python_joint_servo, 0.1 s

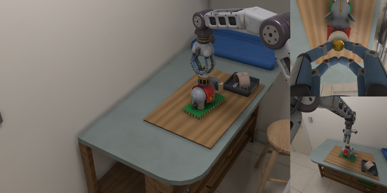R joints 21 34 75 0 71 164, 901 -224 227, 1 0 -100, -100 7 -1, 22, tips 18 -19 146, 18 19 146, -18 7 142, -18 -8 143. Torso joints 348. Base. Camera 244 1106 1131, 49 -66 -58, -82 -57 -5
arm.servo_j([0.358, 0.587, 1.307, -0.001, 1.240, 2.857])
arm.gripper.move(0.022)
arm.move_thumb(0.018, -0.019, 0.146)
arm.move_index(0.018, 0.019, 0.146)
arm.move_middle(-0.018, 0.007, 0.142)
arm.move_ring(-0.018, -0.008, 0.143)
torso.move(0.348)
base.move(0.000, 0.000, 0.000)

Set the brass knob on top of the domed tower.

arm.servo_j([0.364, 0.575, 1.328, 0.002, 1.231, 2.544])
arm.gripper.move(0.029)
arm.move_thumb(0.018, -0.023, 0.146)
arm.move_index(0.018, 0.024, 0.146)
arm.move_middle(-0.018, 0.016, 0.144)
arm.move_ring(-0.018, -0.016, 0.145)
